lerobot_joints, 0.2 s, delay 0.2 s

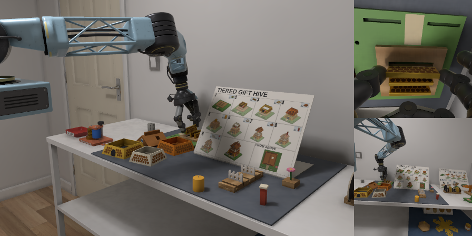R joints 25 86 69 68 90 -74 -136, 922 23 72, 10 -17 -98, 99 -1 10, 74, tips 0 -50 176, 30 71 178, 0 47 179, -30 -25 119. Torso joints 661. Camera -246 -942 443, 73 65 -22, 66 -75 -2
{"j1.pos": 25.3, "j2.pos": 86.2, "j3.pos": 68.7, "j4.pos": 67.5, "j5.pos": 90.5, "j6.pos": -74.3, "j7.pos": -136.0, "grip.pos": 49, "thumb_x.pos": 0.0, "thumb_y.pos": -50.0, "thumb_z.pos": 175.7, "index_x.pos": 30.3, "index_y.pos": 70.8, "index_z.pos": 178.2, "middle_x.pos": 0.0, "middle_y.pos": 47.4, "middle_z.pos": 179.4, "ring_x.pos": -30.3, "ring_y.pos": -25.4, "ring_z.pos": 119.5, "t1.pos": 660.9}

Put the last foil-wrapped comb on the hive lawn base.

{"j1.pos": 25.1, "j2.pos": 86.7, "j3.pos": 68.4, "j4.pos": 67.0, "j5.pos": 90.3, "j6.pos": -73.9, "j7.pos": -136.0, "grip.pos": 39, "thumb_x.pos": 0.0, "thumb_y.pos": -35.6, "thumb_z.pos": 174.1, "index_x.pos": 30.3, "index_y.pos": 70.7, "index_z.pos": 178.3, "middle_x.pos": 0.0, "middle_y.pos": 28.3, "middle_z.pos": 176.7, "ring_x.pos": -30.3, "ring_y.pos": -25.4, "ring_z.pos": 120.2, "t1.pos": 660.9}
